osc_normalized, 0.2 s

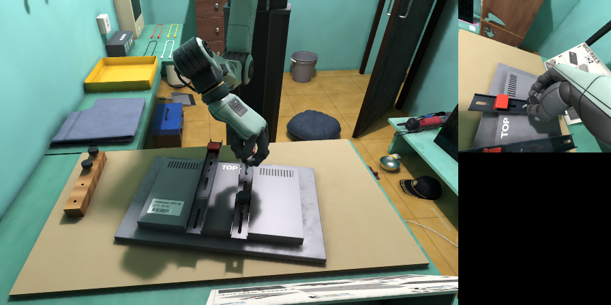R 569 68 137, 0 1 -100, 34 94 1, 19, tips 19 38 149, 31 76 150, 8 75 150, -14 51 69. Base. Camera 1128 142 595, -76 -16 -62, -20 98 -1

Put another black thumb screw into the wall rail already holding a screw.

[-0.003, -0.004, -0.021, 0.000, 0.000, 0.000, 0.93, -0.001, -0.009, 0.006, 0.000, 0.000, 0.000, 0.000, 0.000, 0.000, 0.000, 0.008, -0.010, 0.000, 0.000, 0.000]
